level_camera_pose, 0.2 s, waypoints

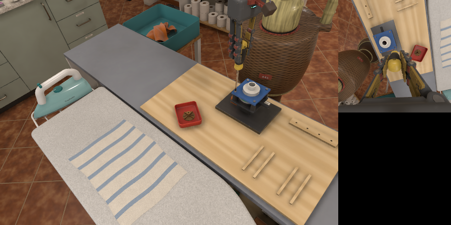R 170 458 629, 1 100 0, -88 0 -48, 31. Camera 747, -9 75 66, 99 12 0
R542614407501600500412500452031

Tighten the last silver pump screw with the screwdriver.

R542615407501600500400501505022
